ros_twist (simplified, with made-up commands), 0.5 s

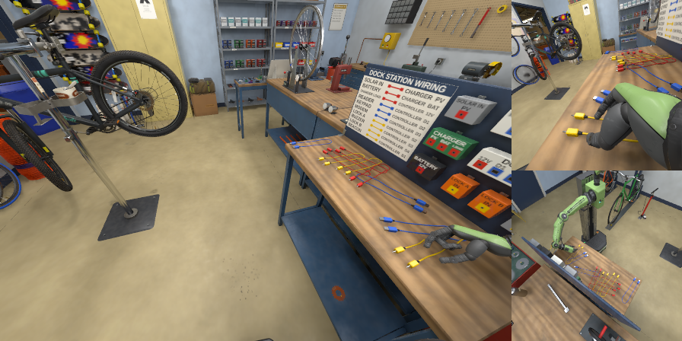R 291 -579 45, -7 69 -72, 99 10 0, 16, tips 15 25 124, 15 69 125, 6 43 74, -10 40 66. Base. Head -8 39. Camera 135 -13 553, 76 -11 -63, -15 -99 0

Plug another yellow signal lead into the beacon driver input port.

twist: {linear: {x: -0.005, y: 0.033, z: -0.008}, angular: {x: 0.08, y: 0.01, z: 0.06}}
gripper: {position: 0.016}
thumb: {thumb_x: 0.000, thumb_y: 0.000, thumb_z: 0.000}
index: {index_x: 0.000, index_y: 0.000, index_z: 0.000}
middle: {middle_x: 0.000, middle_y: 0.000, middle_z: 0.000}
ring: {ring_x: 0.000, ring_y: 0.000, ring_z: 0.000}
cmd_vel: {linear: {x: 0.000, y: 0.000}, angular: {z: 0.000}}
head: {pan: 0.00, tilt: 0.00}
